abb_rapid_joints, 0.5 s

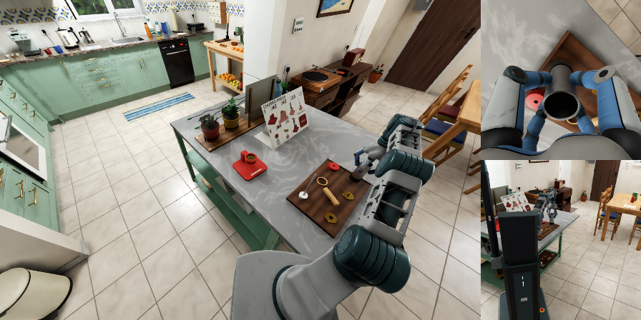R joints 59 -29 60 39 0 81 -160, 607 -410 123, 0 0 -100, -64 77 0, 45, tips 0 -32 157, 32 0 157, 0 32 157, -31 0 157. Torso joints 582. Base. Camera 20 170 753, 67 7 -74, 10 -100 0
MoveAbsJ [58.9,-28.8,59.7,39.3,0.1,80.9,-160.2], vmax, fine, tool0;
g_MoveTo 44.6;
Set_thumb [0.0,-31.8,157.1];
Set_index [32.4,0.0,157.0];
Set_middle [0.0,31.7,156.9];
Set_ring [-31.0,0.0,157.4];
Set_torso [581.9];
Set_base [0.0,0.0,0.0];

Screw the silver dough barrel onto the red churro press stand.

MoveAbsJ [63.8,-41.9,50.9,49.2,0.0,79.9,-156.4], vmax, fine, tool0;
g_MoveTo 30.2;
Set_thumb [0.0,-22.7,154.2];
Set_index [19.1,0.0,152.3];
Set_middle [0.0,17.6,152.0];
Set_ring [-14.8,0.0,151.2];
